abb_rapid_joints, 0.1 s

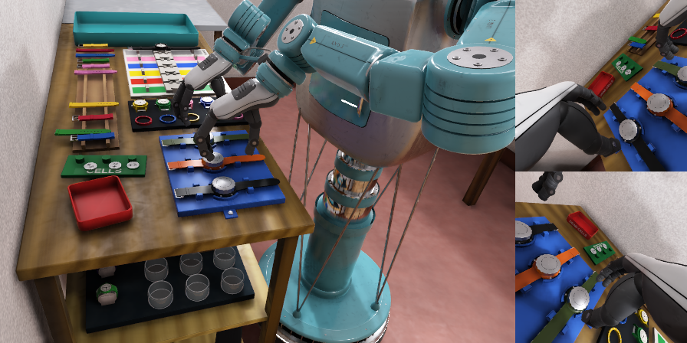R joints 27 25 -44 136 2 -108 52, 399 -132 876, 0 -1 -100, 100 -6 0, 57, tips 15 11 124, 24 82 126, 6 83 125. L joints 90 34 -98 128 40 -79 86, 434 66 914, 0 0 -100, -97 26 0, 57, tips 15 -11 124, 24 -82 126, 6 -83 125. Torso joints 287. Base. Camera 735 593 1297, -47 -67 -57, -86 51 11
T_ROB_R: MoveAbsJ [26.5,24.6,-43.6,136.2,2.4,-107.9,52.1], vmax, fine, tool0;
T_ROB_R: g_MoveTo 57.0;
T_ROB_R: Set_thumb [15.3,10.9,124.4];
T_ROB_R: Set_index [23.8,82.4,125.6];
T_ROB_R: Set_middle [6.0,83.3,125.4];
T_ROB_L: MoveAbsJ [90.3,33.9,-98.4,127.9,40.0,-79.4,85.7], vmax, fine, tool0;
T_ROB_L: g_MoveTo 56.8;
T_ROB_L: Set_thumb [15.4,-10.9,124.4];
T_ROB_L: Set_index [23.8,-82.1,125.6];
T_ROB_L: Set_middle [5.9,-83.3,125.3];
Set_torso [287.1];
Set_base [0.0,0.0,0.0];

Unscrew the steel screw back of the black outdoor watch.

T_ROB_R: MoveAbsJ [25.1,22.2,-44.7,134.6,-1.0,-106.9,51.7], vmax, fine, tool0;
T_ROB_R: g_MoveTo 52.5;
T_ROB_R: Set_thumb [15.3,15.2,123.9];
T_ROB_R: Set_index [23.8,80.5,125.6];
T_ROB_R: Set_middle [6.0,80.3,124.9];
T_ROB_L: MoveAbsJ [87.4,32.8,-102.5,124.4,34.7,-73.5,84.0], vmax, fine, tool0;
T_ROB_L: g_MoveTo 52.6;
T_ROB_L: Set_thumb [15.4,-14.2,124.4];
T_ROB_L: Set_index [23.8,-80.3,125.6];
T_ROB_L: Set_middle [5.9,-80.2,125.3];
